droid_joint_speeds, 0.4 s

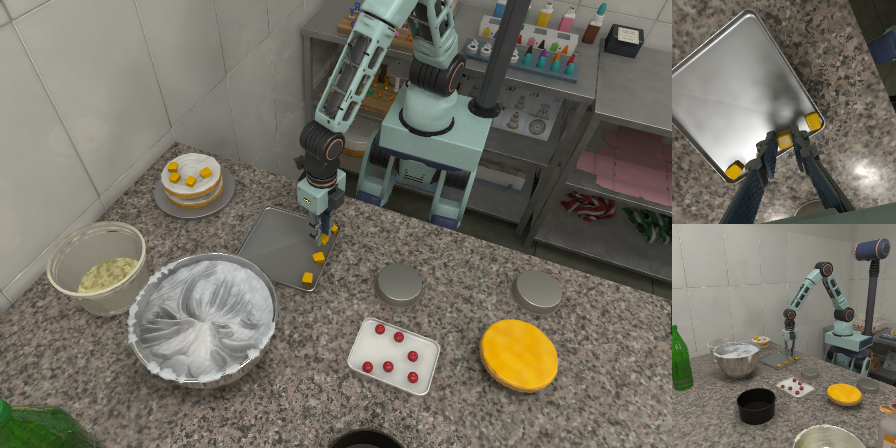R joints 13 28 -6 117 5 36 84, 436 -133 915, 0 0 -100, -96 29 0, 22. Torso joints 382. Base. Camera 1096 137 1784, -61 -22 -76, -37 93 3

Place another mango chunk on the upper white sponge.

[0.04, -0.12, -0.03, -0.06, -0.02, 0.18, -0.05, 0.84, 0.000, 0.000, 0.000, 0.000]
